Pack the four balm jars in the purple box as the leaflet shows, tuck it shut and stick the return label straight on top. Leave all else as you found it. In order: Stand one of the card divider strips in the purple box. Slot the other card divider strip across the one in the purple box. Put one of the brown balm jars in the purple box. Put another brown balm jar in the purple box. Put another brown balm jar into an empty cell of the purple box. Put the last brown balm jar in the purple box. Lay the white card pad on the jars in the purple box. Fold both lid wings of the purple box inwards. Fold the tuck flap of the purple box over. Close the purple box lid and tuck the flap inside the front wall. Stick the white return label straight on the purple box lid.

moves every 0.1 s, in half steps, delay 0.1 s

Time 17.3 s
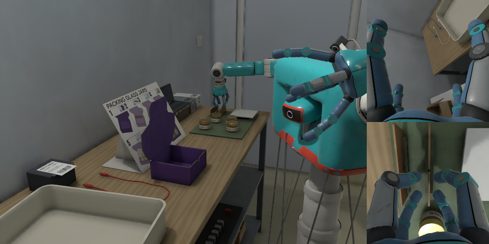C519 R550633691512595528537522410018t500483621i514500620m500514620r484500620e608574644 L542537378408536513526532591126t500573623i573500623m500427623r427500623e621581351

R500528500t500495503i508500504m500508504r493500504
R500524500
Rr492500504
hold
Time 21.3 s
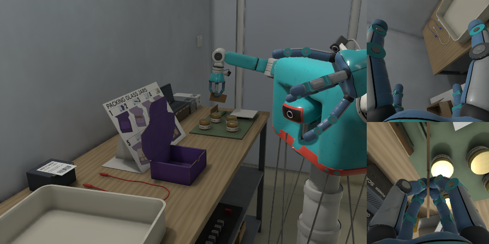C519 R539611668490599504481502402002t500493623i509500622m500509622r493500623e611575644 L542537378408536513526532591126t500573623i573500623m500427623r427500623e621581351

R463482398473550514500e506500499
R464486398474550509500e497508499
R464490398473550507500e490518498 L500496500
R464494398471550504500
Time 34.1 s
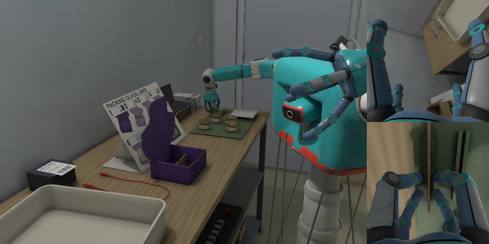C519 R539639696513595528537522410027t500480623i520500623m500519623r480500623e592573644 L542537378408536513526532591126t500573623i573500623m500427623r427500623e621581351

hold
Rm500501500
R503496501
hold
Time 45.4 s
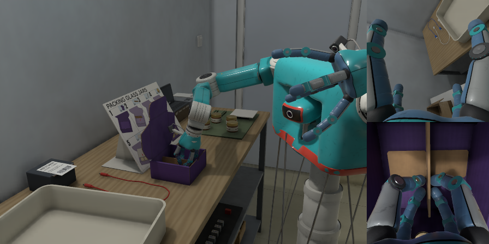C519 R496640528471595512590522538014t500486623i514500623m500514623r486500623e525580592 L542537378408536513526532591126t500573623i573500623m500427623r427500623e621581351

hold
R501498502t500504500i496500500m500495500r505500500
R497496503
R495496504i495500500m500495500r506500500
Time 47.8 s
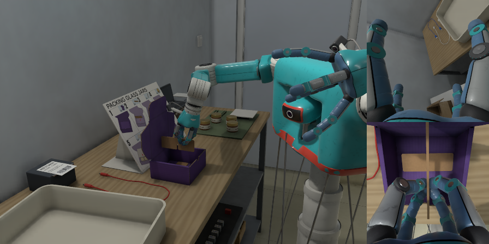C519 R495619529471595512590522538002t500493622i508500622m500508622r493500622e523569593 L542537378408536513526532591126t500573623i573500623m500427623r427500623e621581351

hold
R515496524499510498500
R532496549498522496500
R543498573500532496500
R547500589502538495500
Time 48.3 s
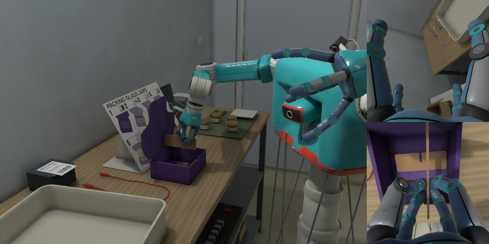C519 R500619536475596515594521527002t500493622i508500622m500508622r493500622e526569601 L542537378408536513526532591126t500573623i573500623m500427623r427500623e621581351

R542506597503540497500
R537512602502540499500
R532516604502540499500
R527516602501538502500
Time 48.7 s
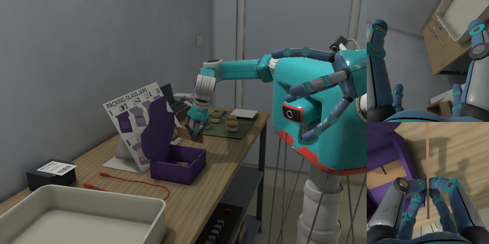C519 R509621558482596522598519498002t500493622i508500622m500508622r493500622e538567618 L542537378408536513526532591126t500573623i573500623m500427623r427500623e621581351

R523516588500532504500
R519518568500522504500
R510532539501512502500
R503546512501504502500
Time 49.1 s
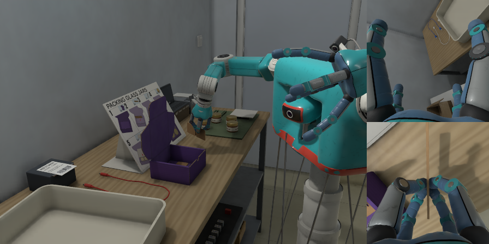C519 R513626575484595526595522478002t500493622i508500622m500508622r493500622e549565628 L542537378408536513526532591126t500573623i573500623m500427623r427500623e621581351

R500552500
R500548500
R502538499
R502526499
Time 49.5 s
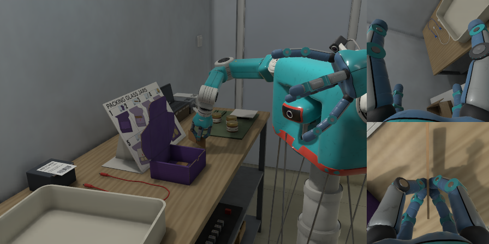C519 R514637576484595526595522477002t500493622i508500622m500508622r493500622e548571627 L542537378408536513526532591126t500573623i573500623m500427623r427500623e621581351

R500518500
R500514500
R502508499
hold
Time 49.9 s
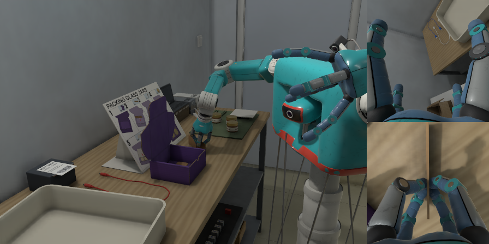C519 R514641575484595526595522477002t500493622i508500622m500508622r493500622e548573626 L542537378408536513526532591126t500573623i573500623m500427623r427500623e621581351

R500498500
hold
Rt500511493i482500488m500482488r518500488
Rt500504498i494500497m500493497r506500497
Rt500499500i501500500m500501500r499500500
Rt500498500i502500500m500502500r498500500
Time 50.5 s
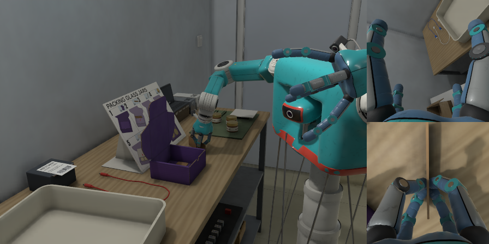C519 R514641575484595526595522477003t500492622i508500622m500508623r492500623e548573626 L542537378408536513526532591126t500573623i573500623m500427623r427500623e621581351

Rt500497500i503500500m500503500r497500500
Rt500496500i504500500m500504500r496500500
Rt500494500i506500500m500507500r493500500
Rt500494500i506500500
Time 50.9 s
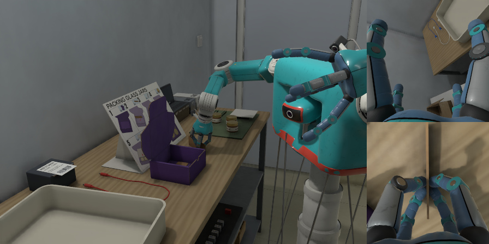C519 R514641575484595526595522477011t500488622i512500622m500512623r488500623e548573626 L542537378408536513526532591126t500573623i573500623m500427623r427500623e621581351

Rt500497500
Rt500499501i502500501
hold
hold
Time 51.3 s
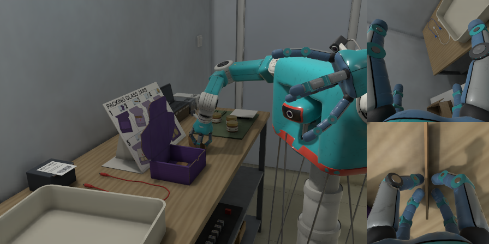C519 R514641575484595526595522477020t500483623i517500623m500517623r483500623e548573626 L542537378408536513526532591126t500573623i573500623m500427623r427500623e621581351

hold
hold
hold
hold
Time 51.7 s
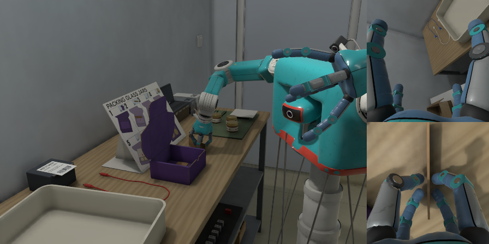C519 R514641575484595526595522477020t500483623i517500623m500517623r483500623e548573626 L542537378408536513526532591126t500573623i573500623m500427623r427500623e621581351

hold
hold
R501476502t500498500i502500500m500501500r498500500
R501454502t500490500i510500500m500510500r490500500
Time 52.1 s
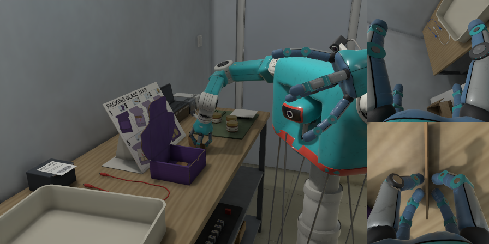C519 R514641575484595526595522477020t500483623i517500623m500517623r483500623e548572627 L542537378408536513526532591126t500573623i573500623m500427623r427500623e621581351

R503444501t500481500i518500500m500518500r482500500
R502442499t500476500i525500500m500525500r475500500
R498430490497506499500t500474500i528500500m500528500r472500500
R495424474494514496500t500481500m500521500
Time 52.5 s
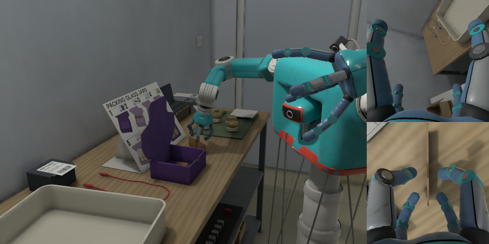C519 R514629575484595526595522476060t500462624i536500624m500536623r464500623e548565627 L542537378408536513526532591126t500573623i573500623m500427623r427500623e621581351

R483446446487526495500
R471480419482540495500
R464504407481550495500
R459514406481554497500
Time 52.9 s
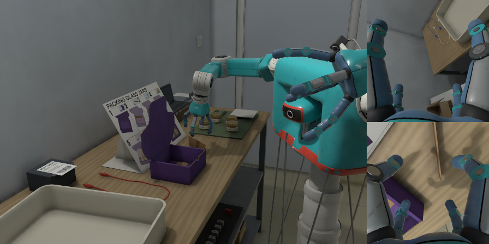C519 R509620561493598519587515452091t500448624i552500623m500552623r448500623e537569617 L542537378408536513526532591126t500573623i573500623m500427623r427500623e621581351

R454518409482556499500i501500500
R451518412482556499500
R446516421485552500500
R446514430487546501500
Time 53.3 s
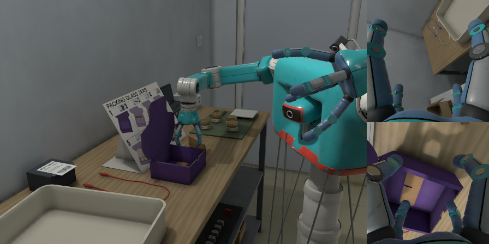C519 R498625541500600507559506419092t500447624i552500623m500552623r448500623e528577601 L542537378408536513526532591126t500573623i573500623m500427623r427500623e621581351

R455508446490534502500
R464502463492522501500
R481500482496512502500
R496498495498504501500
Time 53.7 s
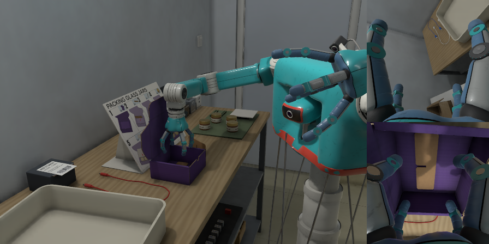C519 R489627531501600500539500408092t500447624i552500623m500552623r448500623e525579592 L542537378408536513526532591126t500573623i573500623m500427623r427500623e621581351

hold
R501498502
hold
hold
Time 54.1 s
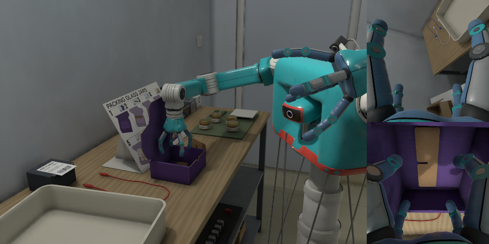C519 R489627530500600500538500408092t500447624i552500623m500552623r448500623e525579592 L542537378408536513526532591126t500573623i573500623m500427623r427500623e621581351

hold
hold
hold
hold
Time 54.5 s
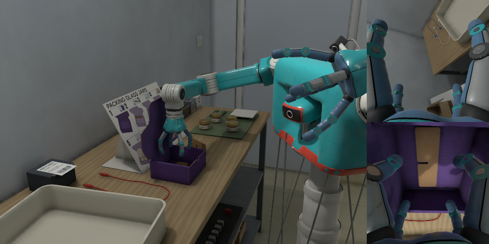C519 R489627530500600500538500408092t500447624i552500623m500552623r448500623e525579593 L542537378408536513526532591126t500573623i573500623m500427623r427500623e621581351

hold
hold
hold
hold
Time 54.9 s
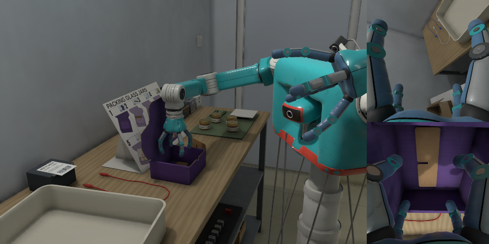C519 R489627530500600500538500408092t500447624i552500623m500552623r448500623e525579593 L542537378408536513526532591126t500573623i573500623m500427623r427500623e621581351

hold
hold
hold
hold
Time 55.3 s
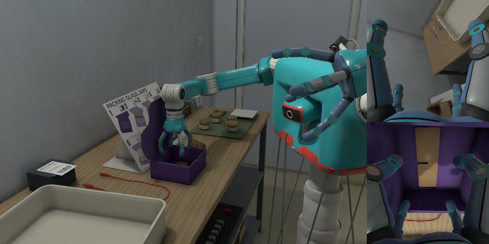C519 R489627530500600500538500408092t500447624i552500623m500552623r448500623e525579593 L542537378408536513526532591126t500573623i573500623m500427623r427500623e621581351

hold
hold
hold
R502500499t500501500m500499500r501500500
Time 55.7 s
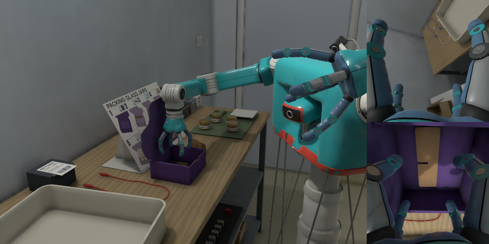C519 R489627530500600500538500408092t500447624i552500623m500552623r448500623e525579593 L542537378408536513526532591126t500573623i573500623m500427623r427500623e621581351

R501520502t500504500i496500500m500495500r506500500
R499540503t500515498i480500498m500479498r521500498
R498552505t500503500i495500500m500494500r506500500
R497552503501500502500t500514498i480500497m500479497r520500497
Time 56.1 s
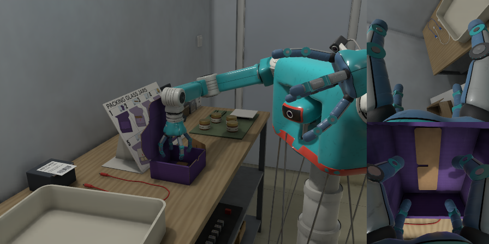C519 R488633531500600500538500408073t500456623i543500623m500542623r459500622e526583592 L542537378408536513526532591126t500573623i573500623m500427623r427500623e621581351

R499546503t500494501i508500501m500509501r491500501
R501536502i508500500
R501526502m500513501
R500520500t500497500
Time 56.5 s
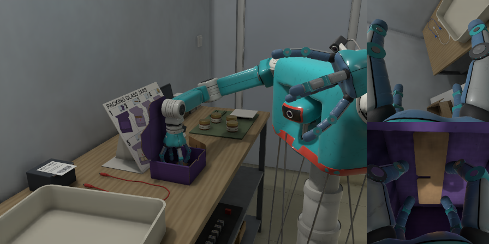C519 R488643531500600500538500408079t500453624i545500623m500545624r455500623e527587592 L542537378408536513526532591126t500573623i573500623m500427623r427500623e621581351

R500516500
R501514502
R503508501
hold
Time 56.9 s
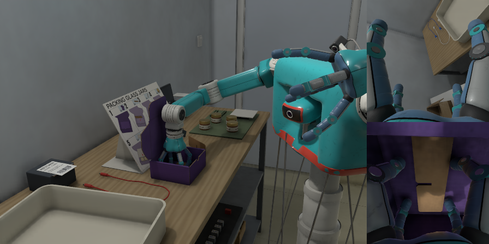C519 R488647531500600500538500408083t500451624i548500623m500548623r452500623e527588591 L542537378408536513526532591126t500573623i573500623m500427623r427500623e621581351

hold
Rm500501500
Ri501500501
Rt500505500i495500501m500495500r505500500
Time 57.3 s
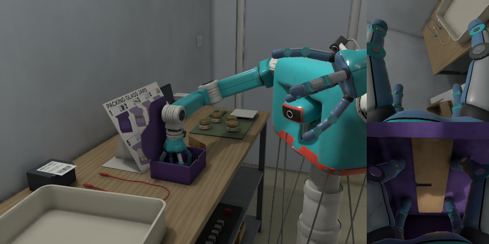C519 R488647531500600500538500408083t500452624i548500623m500548623r452500623e527588591 L542537378408536513526532591126t500573623i573500623m500427623r427500623e621581351

hold
Ri495500500r505500500
R500502500t500505500i495500500m500495500r505500500
Rt500505500i495500500m500495500r505500500
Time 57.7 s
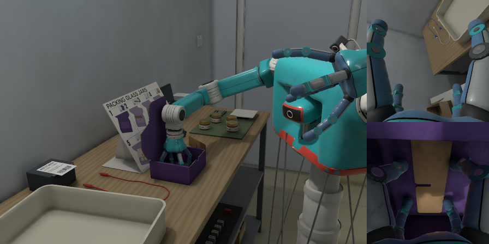C519 R488647531500600500538500408074t500457624i546500623m500544623r456500623e527588591 L542537378408536513526532591126t500573623i573500623m500427623r427500623e621581351

Rt500505499i495500500m500495500r505500500
Rt500505499i495500500m500495500r505500500
Rt500505500i495500500m500495500r505500500
Rt500505500i495500500m500495500r505500500
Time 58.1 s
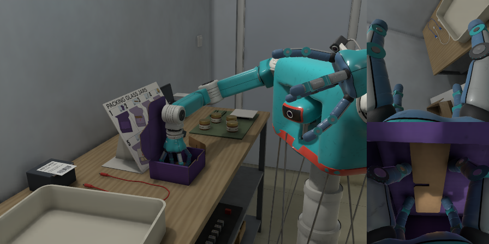C519 R488647531500600500538500408063t500463623i544500623m500539623r460500623e527588591 L542537378408536513526532591126t500573623i573500623m500427623r427500623e621581351

Rt500505500i495500500m500495500r505500500
Rt500505500i495500500m500495500r505500500
Rt500505500i495500500m500495500r505500500
Rt500505500i495500500m500495500r505500500
Rt500506500i495500500m500495500r506500500
Ri495500500m500499499r501500499
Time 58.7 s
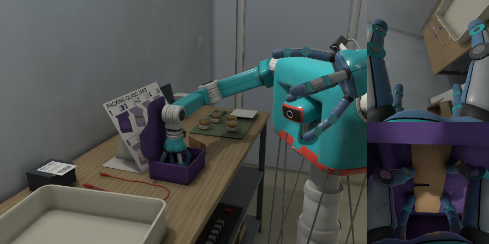C519 R488646531499600500538500408055t500470624i540500623m500537623r464500623e527588591 L542537378408536513526532591126t500573623i573500623m500427623r427500623e621581351

Rt500506499i499500500
Rt500507499r501500499
Rt500504499i497500500m500497500r503500500
Rt500507498i491500499m500491499r509500499
Rt500511496i486500497m500486497r514500497
Rt500512496i484500497m500484496r515500496
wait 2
R502498499
R500492500501500502500
R500486500
R501484502
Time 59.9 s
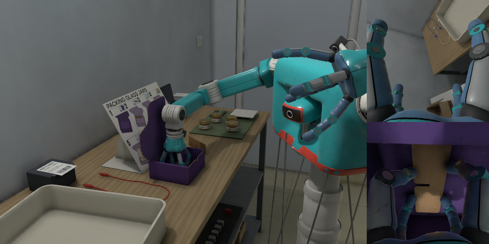C519 R487646531499600501538501408054t500470624i541500623m500538623r465500623e527587592 L541537378408536513526532591126t500573623i573500623m500427623r427500623e621581351

R503480501
R502478499
R500478500
R500480500
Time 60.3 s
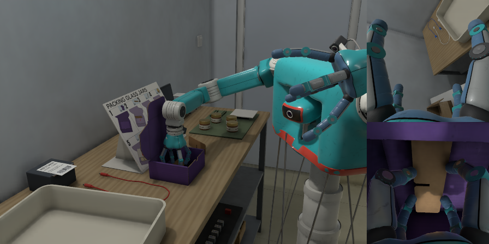C519 R488642531499600501538501408054t500470624i541500623m500538623r465500623e527586592 L542537378408536513526532591126t500573623i573500623m500427623r427500623e621581351

hold
R503494501
hold
hold
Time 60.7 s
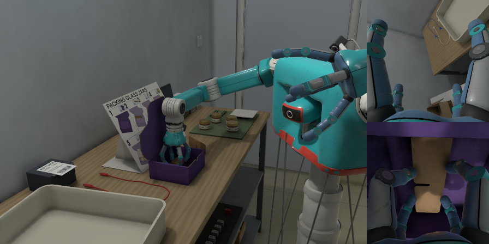C519 R488640531499600501538501408054t500470624i541500623m500538623r465500623e527585592 L542537378408536513526532591126t500573623i573500623m500427623r427500623e621581351

hold
hold
R502500499
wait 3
R503474501
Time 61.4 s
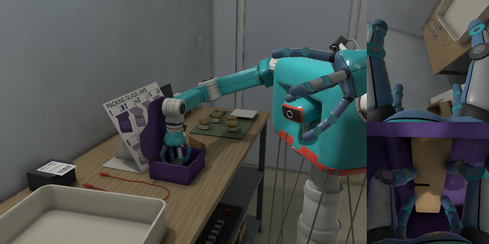C519 R488640531499600501538501408054t500470624i541500623m500538623r465500623e527585592 L542537378408536513526532591126t500573623i573500623m500427623r427500623e621581351

R503450501
R501442502499500498500
R503442503499502498500
R514444512501510497500
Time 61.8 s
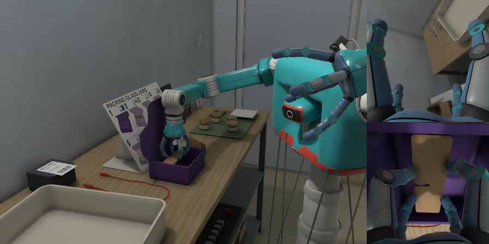C519 R488629532499600500537500407054t500470624i541500623m500538623r465500623e525580593 L542537378408536513526532591126t500573623i573500623m500427623r427500623e621581351

R526446526500524496500
R541450545500540496500
R554458564502552495500
R556466574502560495500e538470577
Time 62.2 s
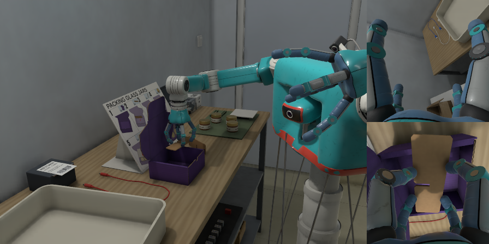C519 R496619541502600501510501401054t500470624i541500623m500538623r465500623e529576603 L542537378408536513526532591126t500573623i573500623m500427623r427500623e621581351

R554474579504562494500e543454579
R553482582504562494500e550460576
R550490585504564494500
R546496587505564496500
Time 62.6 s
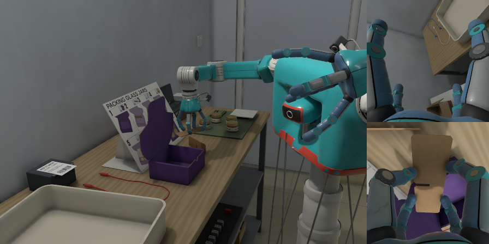C519 R508615559507600501463504407054t500470624i541500623m500538623r465500623e541568621 L542537378408536513526532591126t500573623i573500623m500427623r427500623e621581351

R544500588504564498500
R544506588504566498500
R543510588506566498500
R543512588506566499500
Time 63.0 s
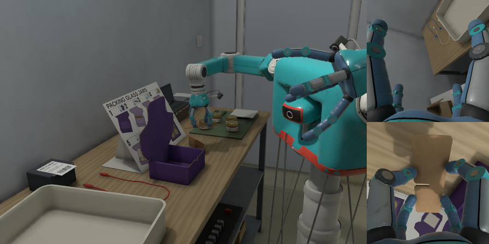C519 R518617579508600501423507436054t500470624i541500623m500538623r465500623e558560634 L542537378408536513526532591126t500573623i573500623m500427623r427500623e621581351

R542512587504566500500
R542514587504566500500
R544514588505564502500
R546514587505564502500
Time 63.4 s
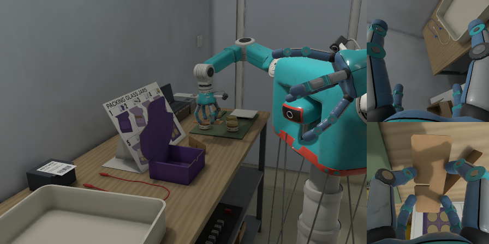C519 R527620598508600501402508482054t500470624i541500623m500538623r465500623e577544640 L542537378408536513526532591126t500573623i573500623m500427623r427500623e621581351

R548514586505566502500
R550512585504566505500
R553508582504564505500
R560504579502562506500
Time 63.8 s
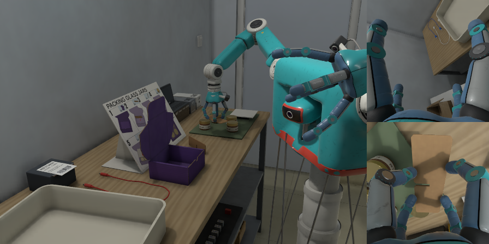C519 R539623616506600501405505532054t500470624i541500623m500538623r465500623e589525635 L542537378408536513526532591126t500573623i573500623m500427623r427500623e621581351

R565498574502562506500
R571490568502560506500
R572484560501558506500
R563480545500548504500
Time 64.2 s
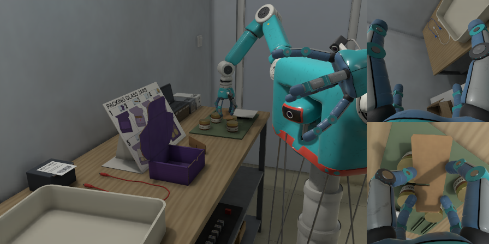C519 R554622631502600500430501571054t500470624i541500623m500538623r465500623e598512626 L542537378408536513526532591126t500573623i573500623m500427623r427500623e621581351

R548482530499534503500
R526488515501518502500
R509494505500506500500
hold
